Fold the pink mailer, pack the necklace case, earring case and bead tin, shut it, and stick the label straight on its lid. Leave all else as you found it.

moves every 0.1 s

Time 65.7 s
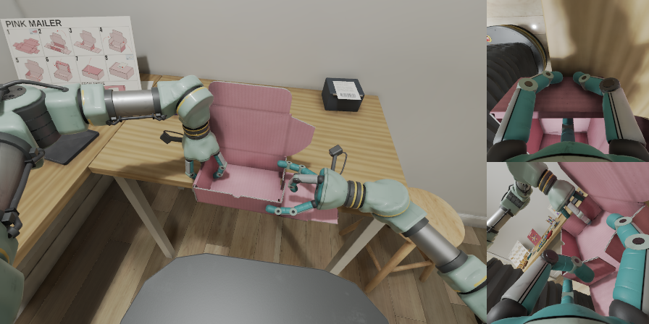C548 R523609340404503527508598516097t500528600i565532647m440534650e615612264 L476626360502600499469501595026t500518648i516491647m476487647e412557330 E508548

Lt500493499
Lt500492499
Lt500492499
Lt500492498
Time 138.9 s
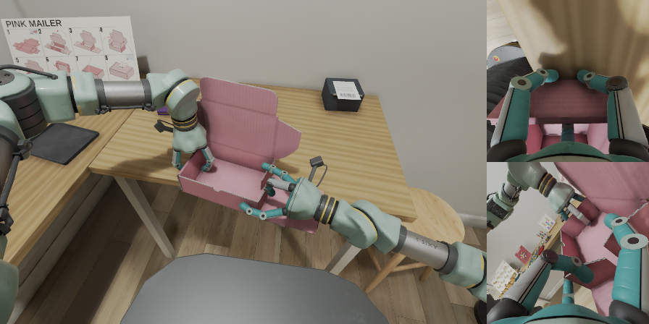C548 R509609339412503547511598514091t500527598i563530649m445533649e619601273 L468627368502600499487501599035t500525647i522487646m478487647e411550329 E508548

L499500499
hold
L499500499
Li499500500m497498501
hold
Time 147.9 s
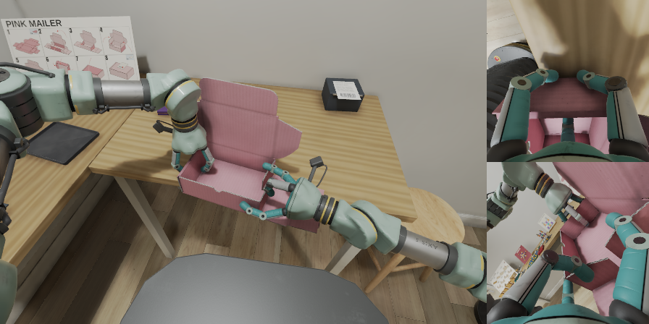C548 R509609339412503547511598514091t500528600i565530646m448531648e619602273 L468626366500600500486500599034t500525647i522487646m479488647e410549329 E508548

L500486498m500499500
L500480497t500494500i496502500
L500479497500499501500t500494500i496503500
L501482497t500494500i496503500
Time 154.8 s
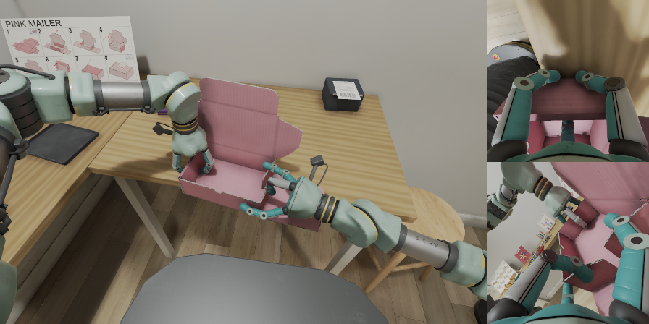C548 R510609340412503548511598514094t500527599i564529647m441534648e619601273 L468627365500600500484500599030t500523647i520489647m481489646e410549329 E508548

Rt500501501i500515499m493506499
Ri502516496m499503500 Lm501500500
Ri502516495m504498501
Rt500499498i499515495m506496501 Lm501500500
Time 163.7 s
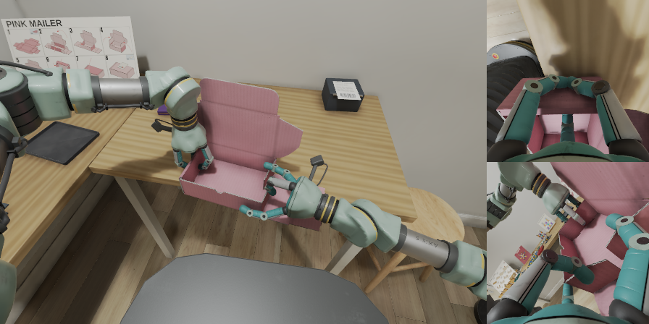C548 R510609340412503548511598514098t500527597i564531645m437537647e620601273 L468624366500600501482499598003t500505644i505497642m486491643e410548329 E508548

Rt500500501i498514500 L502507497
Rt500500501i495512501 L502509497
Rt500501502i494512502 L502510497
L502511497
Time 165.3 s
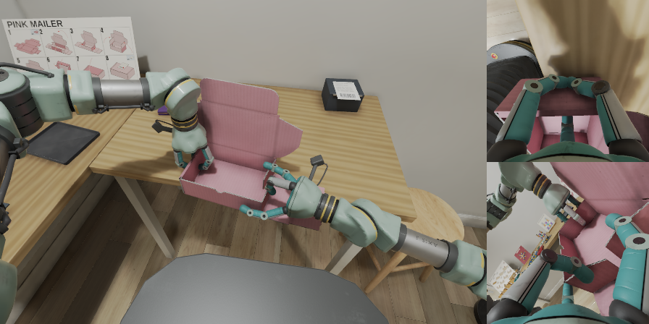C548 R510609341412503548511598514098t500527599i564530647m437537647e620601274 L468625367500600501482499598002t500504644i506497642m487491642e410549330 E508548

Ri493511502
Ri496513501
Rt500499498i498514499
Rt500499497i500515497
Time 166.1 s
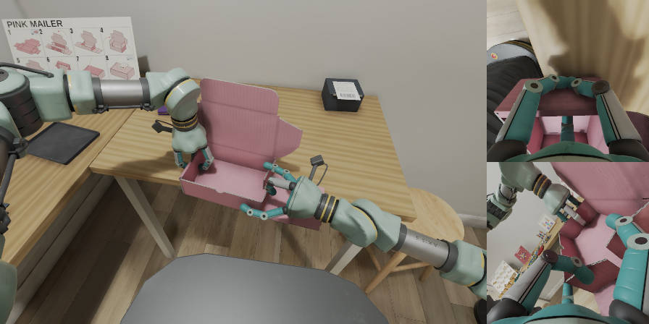C548 R510609341412503548511598514096t500527597i564530645m440535647e620601274 L468625367500600501482499598002t500504644i506497642m487491642e410549330 E508548

Rt500500501i503516496
Ri502516498
Rt500500502i497513501
Ri493511502
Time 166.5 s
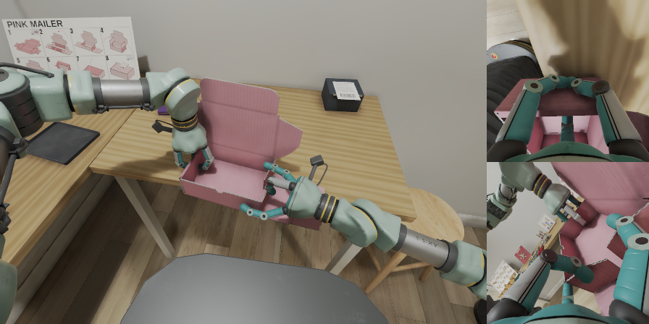C548 R510609341412503548511598514096t500527599i564531646m440535647e620601274 L468625367500600501482499598002t500504644i506497642m487491642e410549330 E508548

Rt500501502i491510503
Ri493511502
Ri496513501
Rt500499498i499515499
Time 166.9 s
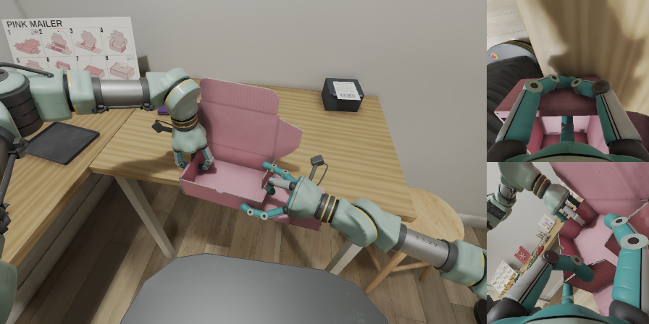C548 R510609341412503548511598514096t500528600i564530649m440535647e620601274 L468625366500600501482499598002t500504644i506497642m487491642e410549330 E508548

Rt500499497i501516496
Ri500515495
hold
Ri499514495
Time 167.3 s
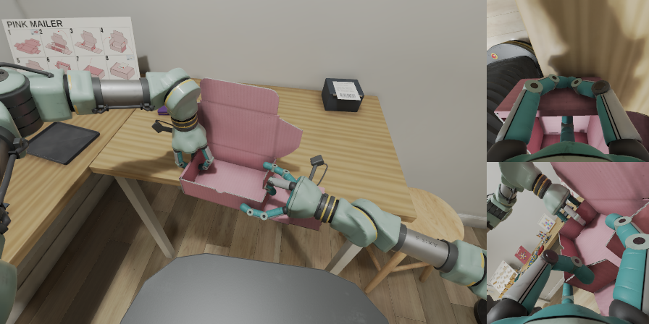C548 R510609341412503548511598514096t500527597i564531646m440535647e620601274 L468625367500600501482499598002t500504644i506497642m487491642e410549330 E508548

Ri502516495
Rt500500501i504517496
Ri503516498
Rt500500501i499514500
Rt500500501i496513501
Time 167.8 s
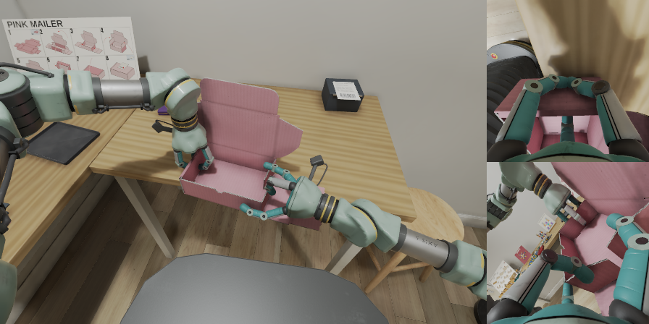C548 R510609341412503548511598514096t500527598i565531646m440535647e620601274 L468625367500600501482499598002t500504644i506497642m487491642e410549330 E508548

Rt500501501i495512501
Rt500501502i496513501
Rt500500501i498514499
R500505499t500499498i500515498
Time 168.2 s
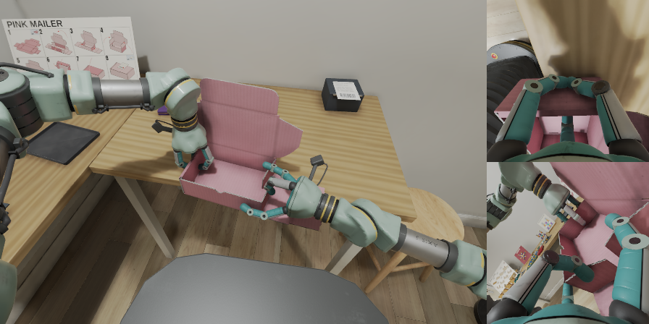C548 R510609341412503548511598514096t500528600i564531648m440535647e620601274 L468625367500600501482499598002t500504644i506497642m487491642e410549330 E508548

Rt500499497i502516496
Ri503516495
Ri501515495
Ri501515495
Ri502516495
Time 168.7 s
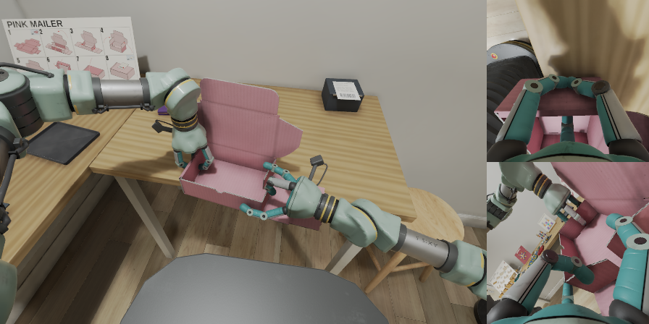C548 R510609341412503548511598514096t500527597i564531646m440535647e620601274 L468625367500600501482499598002t500504644i506497642m487491642e410549330 E508548

Rt500500501i503516496
Ri503516498
Rt500500501i499514499 Lm524516485
Rt500500501i496513501 Lt500485490i483510487m520513489
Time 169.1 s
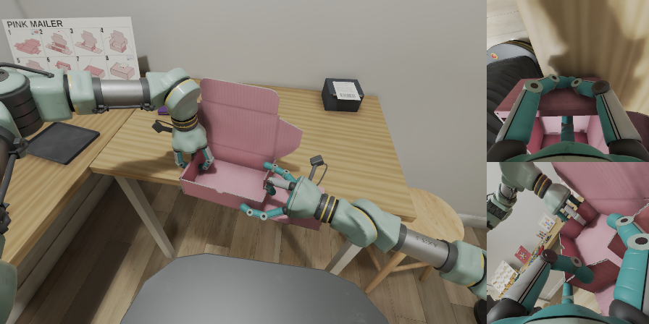C548 R509609340412503548511598514097t500527598i565532646m440535647e620601274 L468625367500600501482499598002t500504644i506497642m487491642e410549330 E508548

Rt500501502 Lt500501498i498502498m508506498
Ri496513501 Lt500515502i511494504m496499504
Ri498514499 Lt500517503i514491505m494497504
Rt500499498i501516498m501500500 Lt500516502i513491504m493496503
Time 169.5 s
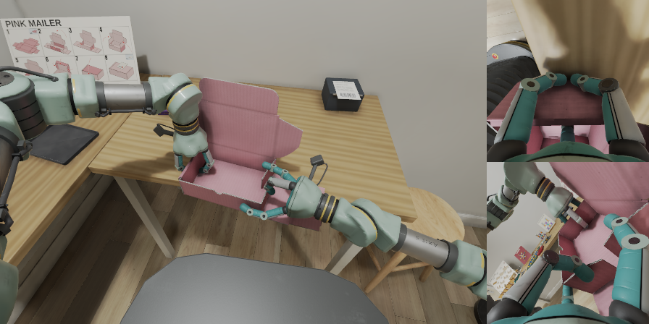C548 R509609340412503548511598514095t500528600i562530648m439535646e619601273 L468628365500600500482500598017t500517646i514493645m486491644e411550329 E508548

Rt500499497i504517495m502500500 Lt500509501m491496504
Rm503500501 Lt500502500i502498500m490496504
Ri502516495m504500501 Lt500498500m491495504
Ri503516495m504499501 L500502499m491495504
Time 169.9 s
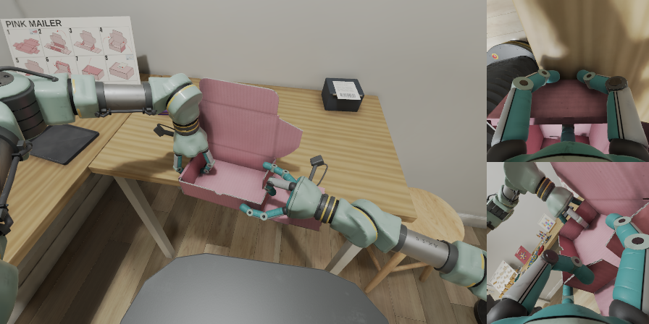C548 R509609340412503548511598514096t500527597i564531647m440535647e619601273 L468628365500600500482500598029t500524647i520488646m483491645e411550329 E508548

Ri504517495 L500501499m491494504
L501501498m491494504
L501500498i500501500m491494504
Lm491494504
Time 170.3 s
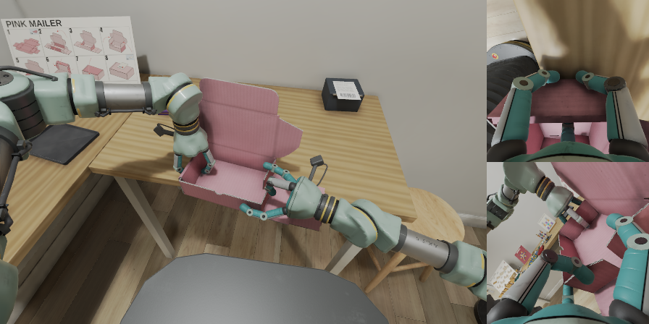C548 R509609340412503547511598514096t500527597i565531646m441535647e619601273 L469627365500600500482500598030t500523646i520488646m480489646e411550329 E508548

hold
hold
Lm494496503
hold
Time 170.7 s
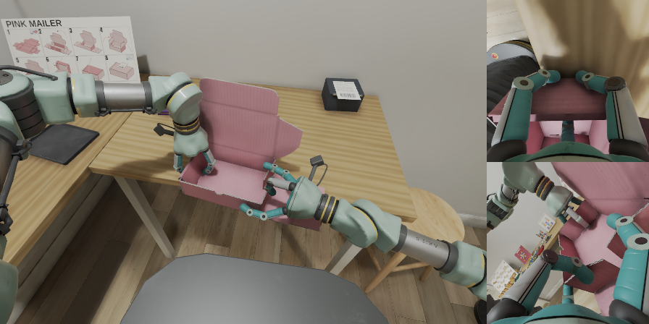C548 R509609340412503547511598514096t500527597i565531646m441535647e619601273 L469627365500600500482500598032t500523646i520489646m478488647e411550329 E508548

Lm495497502
Lm496497502
hold
Lm497497501
Lm498498501
hold
Rt500500501i497506501m501498500 Lm499498501
Ri495511501m502497499
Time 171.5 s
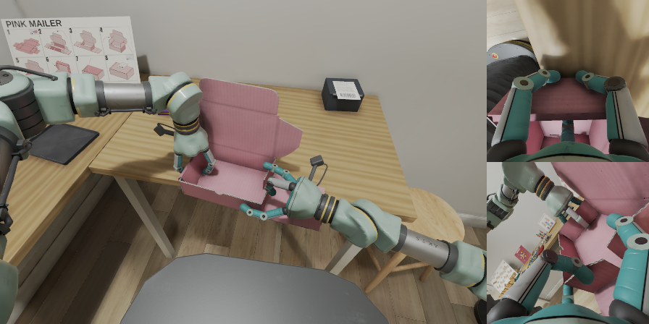C548 R509609340412503547511598514095t500527597i565531646m441535647e619601273 L469627365500600500482500598032t500523646i520489646m478488647e411550329 E508548

Rt500500501i493511502m503496499
Rt500500501i496513501m504497499 Lm500499501
Rt500501501i499515499m505498500
Rt500501502i502516497m506500501
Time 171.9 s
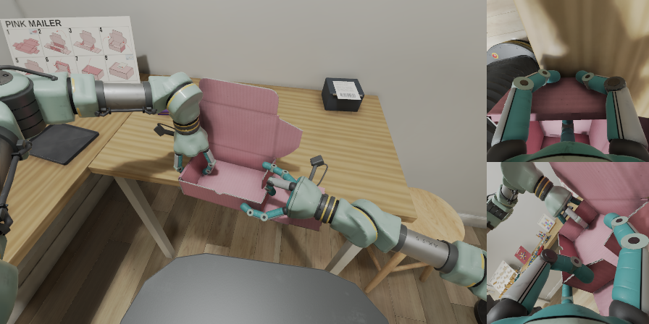C548 R509609340412503548511598514093t500527599i564529648m442532645e619601273 L469627365500600500483500598031t500523646i520489646m479487647e411550329 E508548

hold
Lm501500500
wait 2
Lt500502500i502499500m499499500
hold
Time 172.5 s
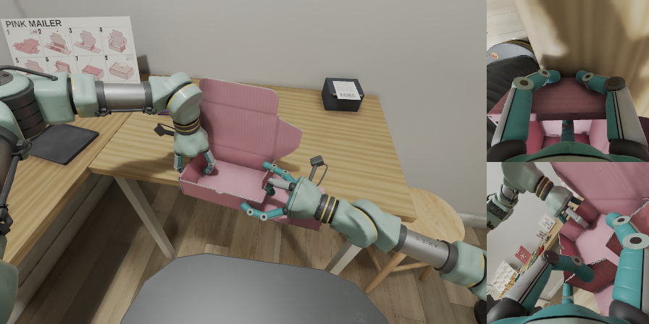C548 R509609340412503547511598514094t500528600i565530648m444533646e619601273 L469627365500600500482500598033t500524647i521488646m478488647e411550329 E508548

L498500499t500502500
L497495496
L496490494500499501500
L496485492m501499500
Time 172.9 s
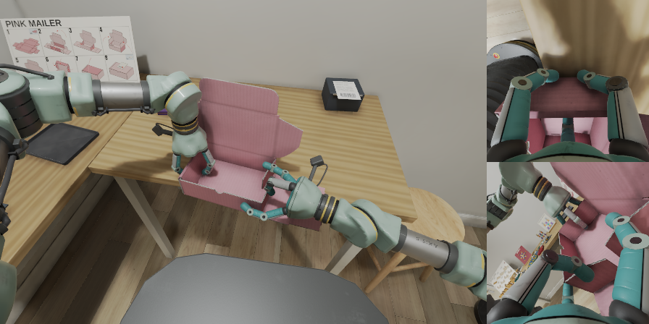C548 R509609340412503547511598514094t500528600i565530648m444533646e619601273 L468626364500600500482500598036t500525647i522488646m477487647e410549329 E508548

L496483492500499500500
L496484492m502500499
L496485492
L496485492500499500500
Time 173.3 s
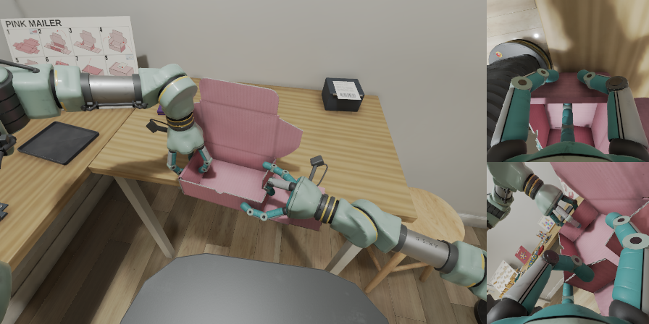C548 R509609340412503547511598514094t500528600i565530648m444533646e619601273 L467620361500600500481500598036t500525647i522488646m477486647e407546327 E508548

L497487493m502501499
hold
hold
Lm502501499
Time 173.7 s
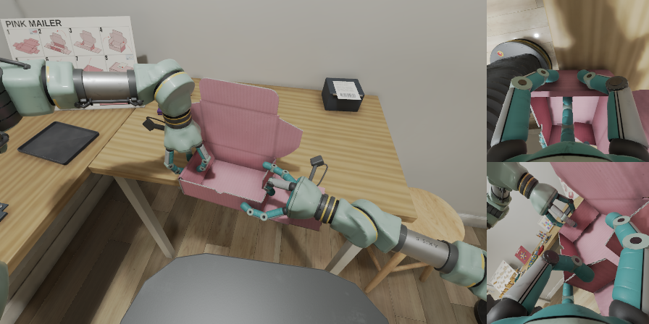C548 R509609340412503547511598514094t500528600i565530648m444533646e619601273 L466618360500600500481500598035t500525647i522488646m478487647e406544327 E508548

L500499500m502502499
hold
Lt500517500i493504500m503502500
Lt500524503m506504500
Lt500524502m508505500
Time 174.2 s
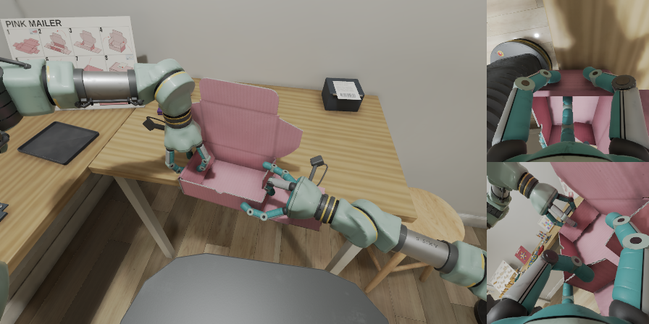C548 R509609340412503547511598514094t500528600i565530648m444533646e619601273 L466618360500600500481500598041t500540648i517490647m479487647e406544327 E508548

Lt500525499m509506499
Li499500500m509507498
Lm507506496
Lm503503496
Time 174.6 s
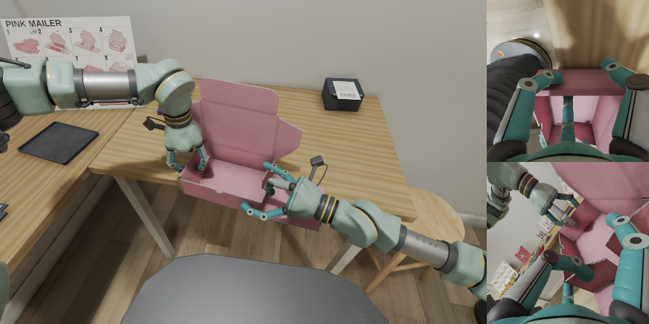C548 R509609340412503548511598514094t500528600i565530648m444533646e619601273 L466618360500600500481500598052t500563647i515492647m482490648e406544327 E508548

Lm498499498
Li499499500m496496498
Li498498500m496495498
Li499499500m498496499
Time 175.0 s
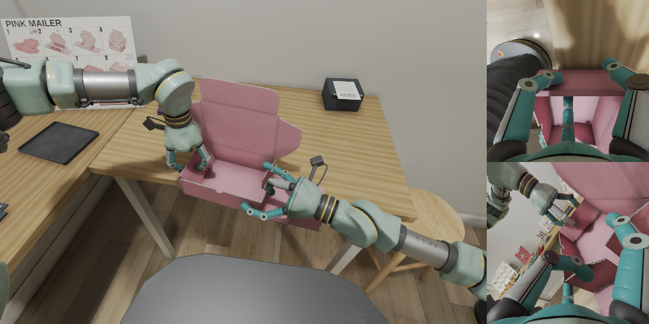C548 R509609340412503548511598514094t500528600i565530648m444533646e619601273 L466618360500600500481500598056t500565647i515491647m478488645e406544327 E508548

Lm501497501
Lm505500502
Li500501501m507503502
Lm506505502
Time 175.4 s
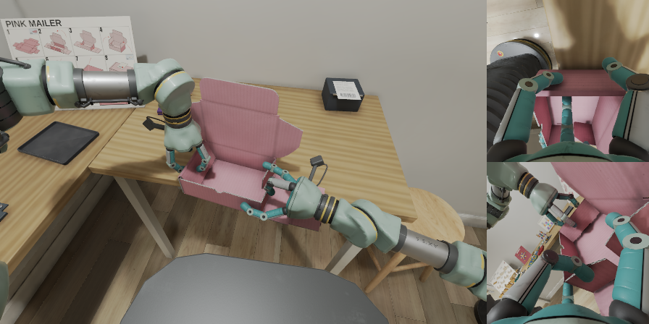C548 R509609340412503548511598514094t500528600i565530648m444533646e619601273 L466618360500600500481500598056t500565647i515491647m479486647e406544327 E508548

Li500501500m506507500
Li500500499m506508498
Li500499498m505508496
Lm501505497
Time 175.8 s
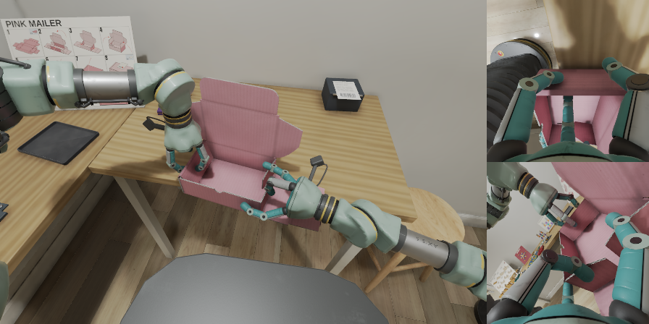C548 R509609340412503548511598514094t500528600i565530648m444533646e619601273 L466618360500600500481500598053t500565647i515492647m482490648e406544327 E508548

Li499497499m497501498
Lt500502500i499496500m496498499
L499498499505501499500i498496501m498496499
L499498498511503497500i497497501m500494499
